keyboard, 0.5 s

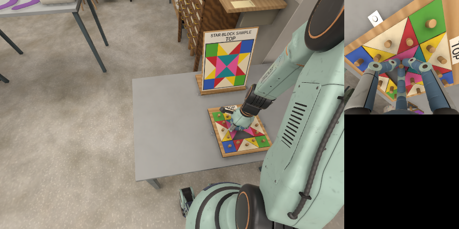R 305 689 324, 0 100 -1, 75 1 66, 7, tips 0 -12 146, 9 5 146, -11 6 146. Base. Head -8 60. Camera 722, 0 87 50, 100 0 0

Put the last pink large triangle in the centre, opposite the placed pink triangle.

> r4 s1 z13 thumb 0 -14 3 index 17 9 5 middle -15 9 5
